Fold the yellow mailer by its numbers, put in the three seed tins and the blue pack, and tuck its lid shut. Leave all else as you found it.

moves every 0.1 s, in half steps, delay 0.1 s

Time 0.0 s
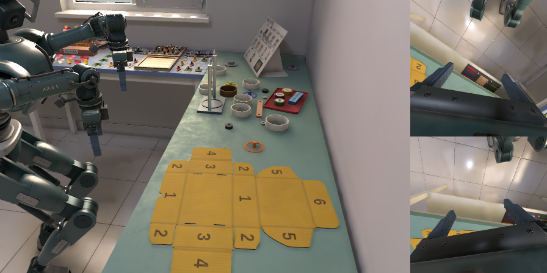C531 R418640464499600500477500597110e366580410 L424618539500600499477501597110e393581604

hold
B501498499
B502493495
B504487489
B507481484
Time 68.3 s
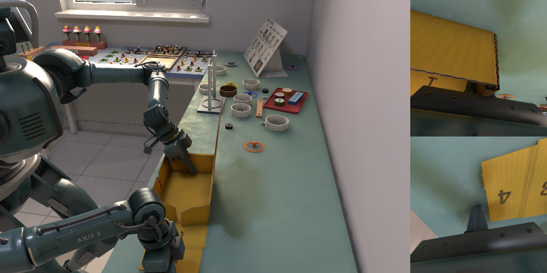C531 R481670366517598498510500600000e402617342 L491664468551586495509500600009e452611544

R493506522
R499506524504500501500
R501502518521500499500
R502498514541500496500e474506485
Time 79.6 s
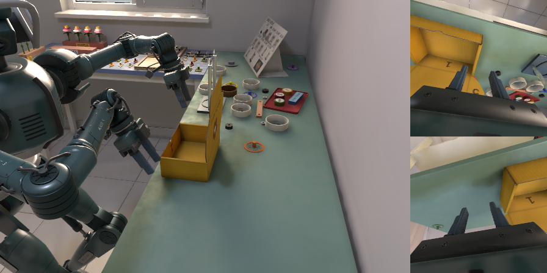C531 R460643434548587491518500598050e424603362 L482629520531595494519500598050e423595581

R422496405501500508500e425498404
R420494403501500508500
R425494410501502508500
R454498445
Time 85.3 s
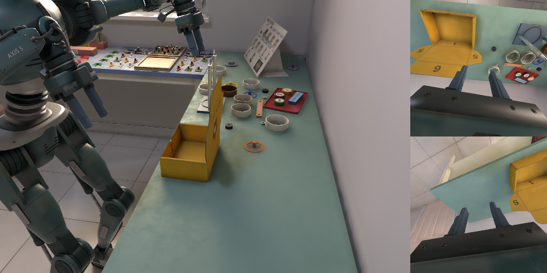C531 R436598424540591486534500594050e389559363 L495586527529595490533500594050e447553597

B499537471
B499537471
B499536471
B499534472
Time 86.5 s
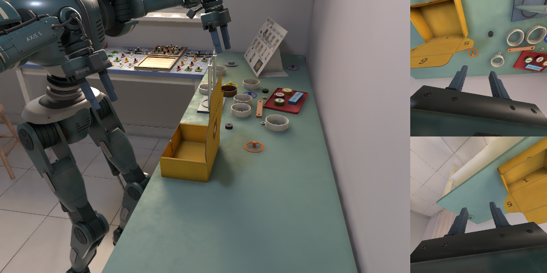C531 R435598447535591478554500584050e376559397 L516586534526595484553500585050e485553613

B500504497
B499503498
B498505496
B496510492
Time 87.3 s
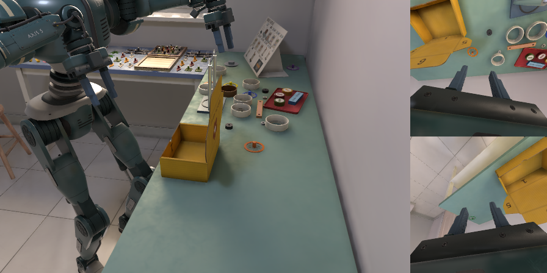C531 R433598454534591476558500581050e371559409 L519586536525595483558500582050e493553617

B487530474
B486532473
B485534471
B484536469
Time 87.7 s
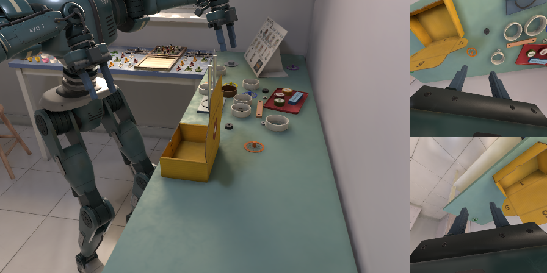C531 R429598464532591473565500576050e363559425 L522586540524595481564500577050e502553622

B484537468
B484537468
B484537469
B485536469
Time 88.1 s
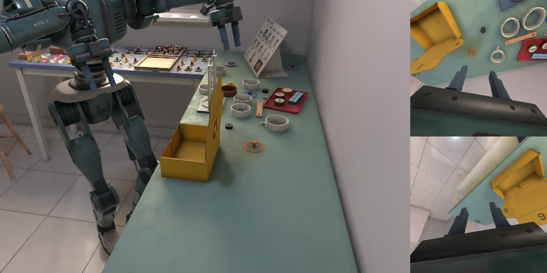C531 R426598477529591470572500570050e357559445 L525586543522595478571500570050e514553628

B485535470
B486533472
B487530474
B488527477
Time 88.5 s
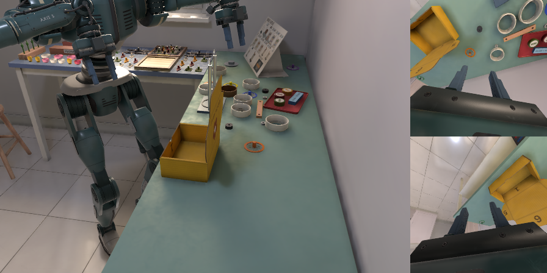C531 R425598490527591467578500563050e352559463 L529586546520595476577500563050e526553631

B489524480
L500500500 B491520483
B493516486
B495512490
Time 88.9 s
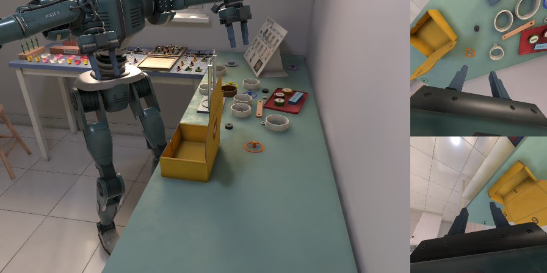C531 R424598497525591466581500559050e351559472 L532586548518595475581500559050e531553633

B497507494
hold
hold
L505506504500496500520
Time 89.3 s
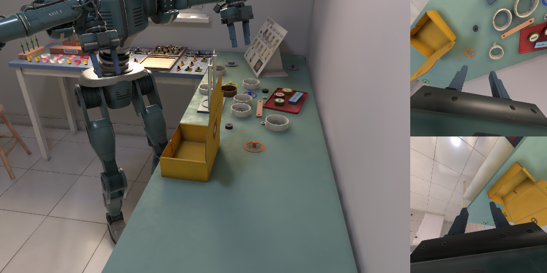C531 R424598500524591465582500557050e350559477 L533586549518595475582500557050e534553633

L534534528501474506500
L561566555503450512500
L574580567502438514500
L576582569502438514500
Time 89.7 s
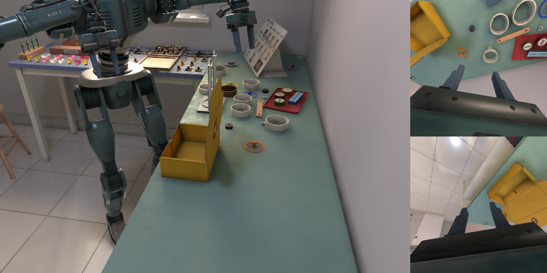C531 R424598500524591466582500557050e350559476 L542596557518597481565503576070e532556642

L574580567503438512500
L574580567503438512500
L573580566503438512500
L573578566503438512500
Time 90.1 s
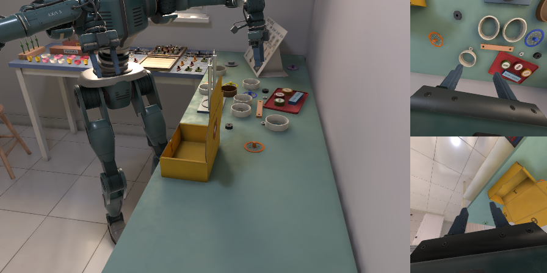C531 R424598500524591466582500557050e350559477 L558613572514598490522506597070e529559649

L574578567503440512500
L573578566503440512500
L572580563503440512500
L569582561503444512500
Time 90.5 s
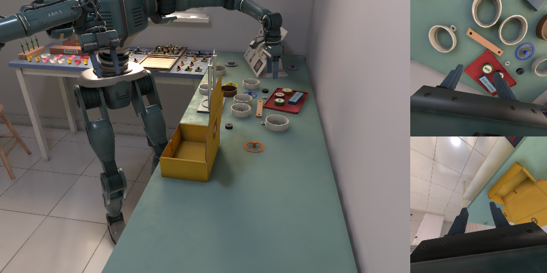C531 R424598500524591466582500557050e350559477 L574631587506600498474504597070e530562647

L553592549501456508500e512518464
L537596534501468506500e510520460
L519562517502484501500
L506520505
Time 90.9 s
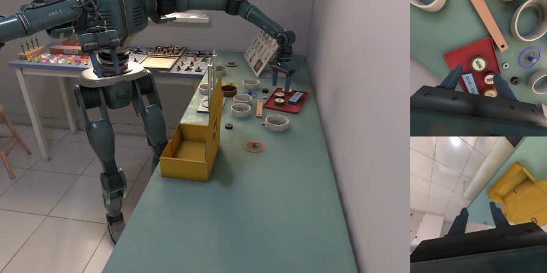C531 R424598500524591465582500557050e350559477 L584649596500600500447500585070e532566641

L500500500
hold
hold
hold
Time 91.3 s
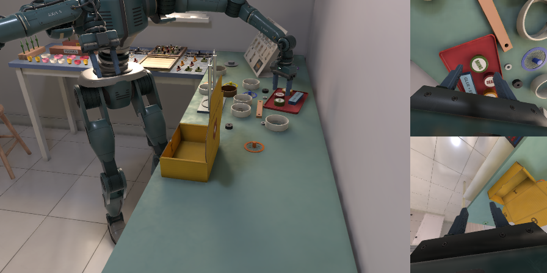C531 R424598500524591466582500557050e350559477 L585651596500600501446500584070e532566640

L497530500
L497558500
L499560502
L500544500
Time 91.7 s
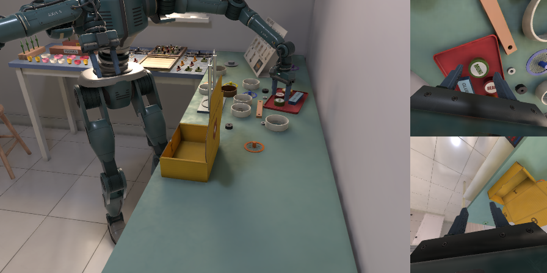C531 R424598500524591466582500557050e350559477 L585661596500600501446500584070e533570636

L500524500
hold
hold
L499498502500500500497
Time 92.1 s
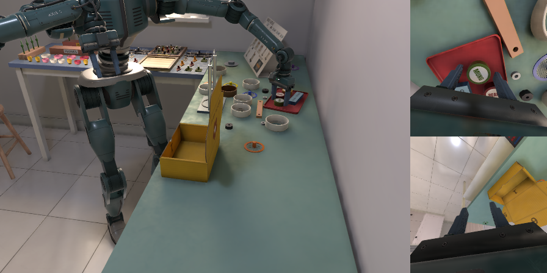C531 R424598500524591466582500557050e350559477 L585664596500600501446500584070e533572635

L500498500500500500496
L500500500500500500497
hold
L500500500499500502497
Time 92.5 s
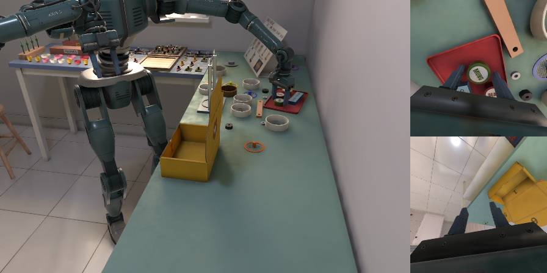C531 R424598500524591466582500557050e350559477 L584664596500600501446500584064e533572635

L500500500
L500500500500500500497
hold
L500500500500500500497
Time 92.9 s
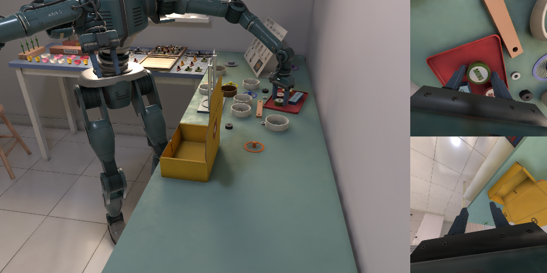C531 R424598500524591466582500557050e350559477 L585664596500600500446500584058e533572635

hold
L500500500500500500497
hold
L500500500500500500497
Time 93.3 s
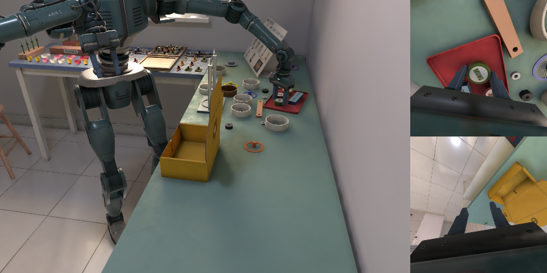C531 R424598500524591466582500557050e350559477 L585664596500600500446500584050e533572635

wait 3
L500452500
L497406498
L481392488500502500500
L461406475500506500500
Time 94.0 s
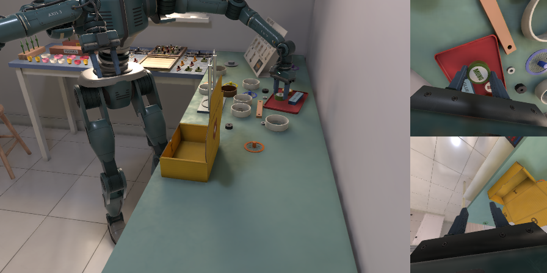C531 R424598500524591466582500557050e350559477 L584654596500600500446500584050e532567639

L438432460500510500500
L418456449500514500500
L409468445502516501500
L410470443500514503500
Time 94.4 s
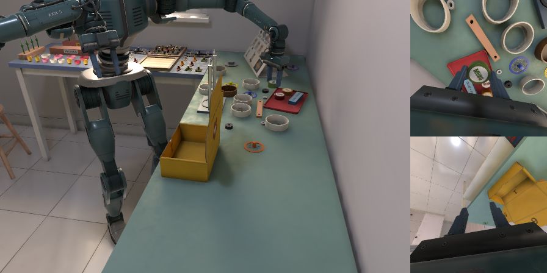C531 R424598500524591466582500557050e350559477 L569637587501600500454500589050e530562647

L408470442499514502500
L408470442499516502500
L408468442500516503500
L408468442502514501500e514494465
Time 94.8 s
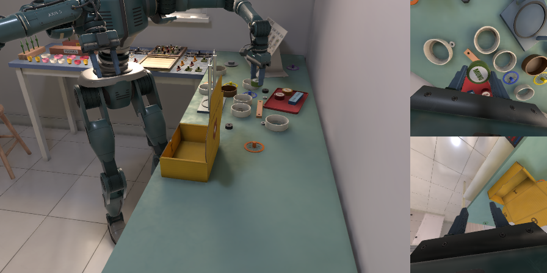C531 R424598500524591466582500557050e350559477 L549630574501600500464500593050e531562644

L408468442500514500500
L409468445499516502500
L407470444499516502500
L408470442500514500500
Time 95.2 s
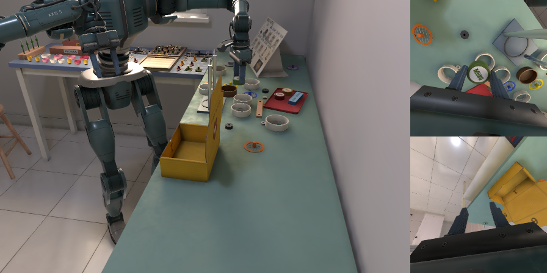C531 R424598500524591466582500557050e350560477 L529623561500600500475500597050e534561633

L410472440502514501500
L412476437502516501500e507492409
L415486430500516500500e502490403
L420494423499516502500
